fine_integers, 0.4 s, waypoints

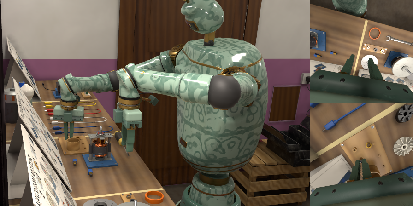R 572 -170 37, 0 0 -100, -96 27 0, 7. L 462 246 170, 0 1 -100, 0 100 1, 41. Base. Camera 829 1399 682, -35 -89 -30, -94 34 7
57236,-16953,3687,-18931,25045,24,736,46229,24643,16987,9,-31400,-133,4052,0,0,0

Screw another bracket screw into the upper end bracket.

56378,-13451,8687,-16762,26516,-3,35,46169,24684,17060,-130,-31457,-70,4052,12,-7,-7
